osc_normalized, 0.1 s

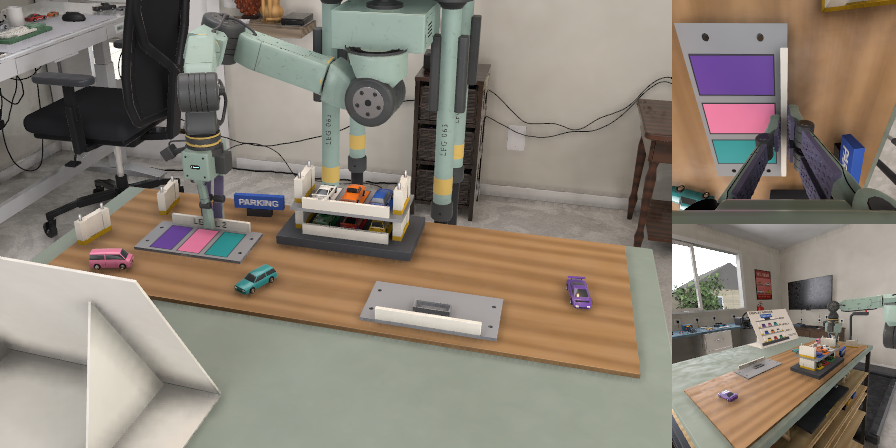R 586 -231 34, 0 0 -100, -100 -1 0, 7. Base. Camera 1725 356 646, -86 -26 -45, -28 96 -1

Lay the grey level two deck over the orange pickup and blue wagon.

[-0.003, -0.005, 0.055, 0.000, 0.000, 0.000, 0.99, 0.000, 0.000, 0.000]
